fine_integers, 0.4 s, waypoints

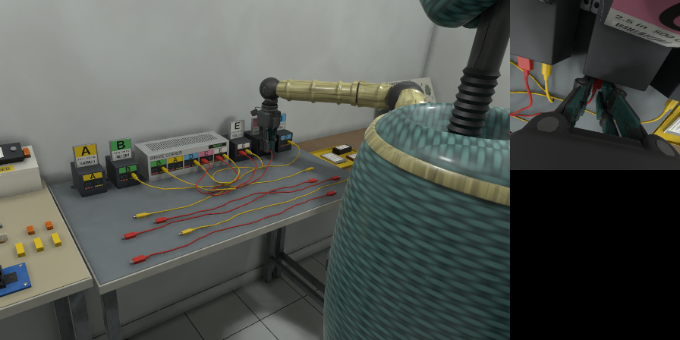R 636 -758 57, -1 1 -100, -49 -87 0, 16. Base. Camera 113 577 598, 36 -84 -41, -91 -42 6
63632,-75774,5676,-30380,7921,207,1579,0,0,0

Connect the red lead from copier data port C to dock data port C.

63583,-75929,5540,-30369,7918,215,3079,12,0,4
